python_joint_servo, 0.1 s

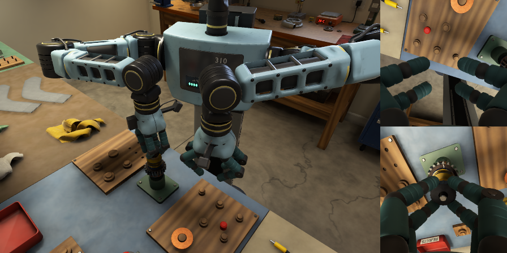R joints 99 37 -86 119 -79 95 -147, 372 -82 1016, 0 0 -100, 64 77 0, 10, tips 19 -13 129, 19 13 130, -19 13 130, -19 -14 130. L joints 125 33 -112 107 -63 81 -25, 427 96 1042, 0 0 -100, -2 -100 0, 29, tips 19 23 109, 19 -23 109, -19 -23 109, -19 23 109. Torso joints 680. Base. Camera 794 169 1467, -75 -26 -61, -32 95 0
right.servo_j([1.725, 0.649, -1.498, 2.083, -1.387, 1.650, -2.573])
right.gripper.move(0.010)
right.move_thumb(0.019, -0.013, 0.129)
right.move_index(0.019, 0.013, 0.130)
right.move_middle(-0.019, 0.013, 0.130)
right.move_ring(-0.019, -0.014, 0.130)
left.servo_j([2.179, 0.571, -1.956, 1.866, -1.099, 1.407, -0.434])
left.gripper.move(0.029)
left.move_thumb(0.019, 0.023, 0.109)
left.move_index(0.019, -0.023, 0.109)
left.move_middle(-0.019, -0.023, 0.109)
left.move_ring(-0.019, 0.023, 0.109)
torso.move(0.680)
base.move(0.000, 0.000, 0.000)

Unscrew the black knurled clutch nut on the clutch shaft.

right.servo_j([1.726, 0.648, -1.497, 2.085, -1.383, 1.650, -2.554])
right.gripper.move(0.005)
right.move_thumb(0.018, -0.016, 0.129)
right.move_index(0.019, 0.013, 0.129)
right.move_middle(-0.019, 0.014, 0.129)
right.move_ring(-0.019, -0.014, 0.129)
left.servo_j([2.180, 0.572, -1.956, 1.867, -1.099, 1.407, -0.433])
left.move_thumb(0.019, 0.022, 0.109)
left.move_index(0.019, -0.023, 0.110)
left.move_middle(-0.019, -0.023, 0.110)
left.move_ring(-0.019, 0.023, 0.110)
